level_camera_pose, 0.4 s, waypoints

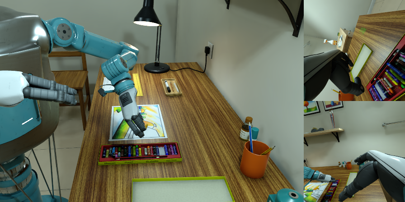R -197 207 404, 23 60 76, 97 -17 -17, 96, tips 15 -12 123, 21 106 124, 4 106 125. L -24 465 678, 49 87 5, -9 0 100, 25, tips 17 -19 106, 16 -74 107, 6 -44 74. Camera 591, 0 47 88, 100 -1 0
R451552351523560576597483483096t500500500i500500500m500500500 L494616419549587505491500600025t500500500i500500500m500500500

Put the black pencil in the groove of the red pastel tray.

done
